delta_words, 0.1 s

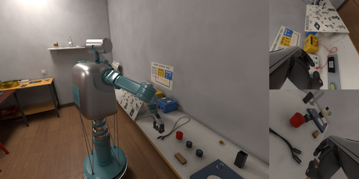R 146 636 771, -16 98 -14, 49 -5 -87, 9, tips 18 30 106, 18 64 108, 7 44 74. L -257 445 1624, 19 94 28, -83 0 56, 9, tips 18 -30 106, 18 -64 108, 6 -44 74. Base. Camera 698, -1 36 93, 100 4 0

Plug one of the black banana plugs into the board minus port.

R right 1 down 6t500500500i500500500m500500500 L open 1t500500500i500500500m500500500 B500500500
